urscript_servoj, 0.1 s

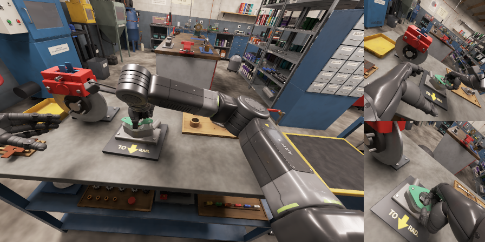R joints 103 26 -76 98 59 -100 88, 582 -76 102, -3 11 -99, 93 -36 -7, 1, tips 17 35 106, 18 56 109, 6 45 63, -10 43 56, -22 42 51. L joints 52 33 -5 114 76 -78 67, 533 136 184, -4 -93 -37, -100 1 9, 96, tips 15 12 123, 21 -106 124, 4 -106 125, -13 -107 122, -28 -104 102. Torso joints 150. Base. Head -26 28. Camera 187 -39 436, 68 -39 -62, -42 -90 9
servoj([1.8054, 0.4514, -1.3214, 1.7094, 1.0279, -1.7377, 1.5445]) # right
rq_move(253) # right
set_thumb([0.017, 0.035, 0.106]) # right
set_index([0.018, 0.056, 0.109]) # right
set_middle([0.006, 0.045, 0.063]) # right
set_ring([-0.010, 0.043, 0.056]) # right
set_little([-0.022, 0.042, 0.051]) # right
servoj([0.9041, 0.5694, -0.0800, 1.9948, 1.3218, -1.3555, 1.1679]) # left
rq_move(0) # left
set_thumb([0.015, 0.012, 0.123]) # left
set_index([0.021, -0.106, 0.124]) # left
set_middle([0.004, -0.106, 0.125]) # left
set_ring([-0.013, -0.107, 0.122]) # left
set_little([-0.028, -0.104, 0.102]) # left
set_torso([0.150])
set_base([0.000, 0.000, 0.0000])
set_head([-0.4489, 0.4803])

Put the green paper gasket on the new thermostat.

servoj([1.8057, 0.4516, -1.3231, 1.7126, 1.0244, -1.7380, 1.5466]) # right
rq_move(255) # right
set_thumb([0.019, 0.043, 0.101]) # right
set_index([0.021, 0.047, 0.104]) # right
set_middle([0.006, 0.044, 0.063]) # right
set_little([-0.021, 0.041, 0.052]) # right
set_base([0.000, 0.000, 0.0001])
